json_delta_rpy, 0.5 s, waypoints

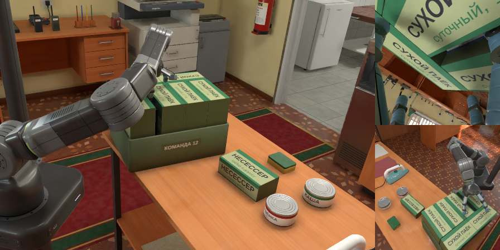R 209 531 276, -34 46 -82, -80 -60 0, 150, tips 0 -86 146, 82 0 148, 0 86 146, -86 0 147. Camera 618 -671 796, -17 86 -48, 97 22 6

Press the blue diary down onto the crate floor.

{"arm": {"position": {"x": 1.7, "y": -0.9, "z": 73.0}, "rotation": {"roll": 0.2, "pitch": 0.4, "yaw": 0.0}, "thumb": {"thumb_x": 0.0, "thumb_y": 0.3, "thumb_z": -0.2}, "index": {"index_x": 4.9, "index_y": 0.0, "index_z": -1.6}, "middle": {"middle_x": 0.0, "middle_y": -0.1, "middle_z": 0.1}, "ring": {"ring_x": -0.2, "ring_y": 0.0, "ring_z": -0.3}}}
